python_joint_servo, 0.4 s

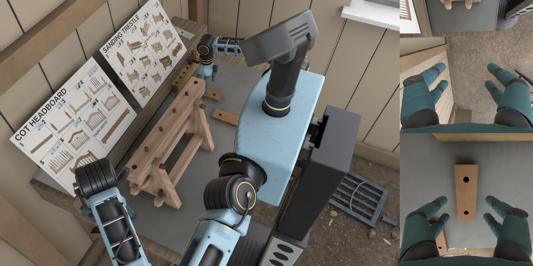R joints 18 59 -26 82 61 -81 96, 440 -459 84, 0 0 -100, 0 -100 0, 66, tips 19 -41 131, 19 41 131, -19 41 131, -19 -41 131. L joints 133 97 -107 131 100 -107 35, 334 359 395, 10 -1 -99, -99 3 -10, 72, tips 19 44 131, 19 -44 131, -19 -44 131, -19 44 131. Torso joints 816. Base. Camera -14 578 1201, 26 -55 -80, -91 -42 0
right.servo_j([0.307, 1.028, -0.456, 1.424, 1.067, -1.413, 1.676])
right.gripper.move(0.066)
right.move_thumb(0.019, -0.041, 0.131)
right.move_index(0.019, 0.041, 0.131)
right.move_middle(-0.019, 0.041, 0.131)
right.move_ring(-0.019, -0.041, 0.131)
left.servo_j([2.319, 1.687, -1.873, 2.290, 1.754, -1.867, 0.608])
left.gripper.move(0.072)
left.move_thumb(0.019, 0.044, 0.131)
left.move_index(0.019, -0.044, 0.131)
left.move_middle(-0.019, -0.044, 0.131)
left.move_ring(-0.019, 0.044, 0.131)
torso.move(0.816)
base.move(0.000, 0.000, 0.000)

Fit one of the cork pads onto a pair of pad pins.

right.servo_j([0.308, 0.965, -0.482, 1.333, 1.027, -1.344, 1.648])
right.move_middle(-0.019, 0.040, 0.131)
left.gripper.move(0.073)
left.move_index(0.019, -0.045, 0.131)
left.move_ring(-0.019, 0.045, 0.130)
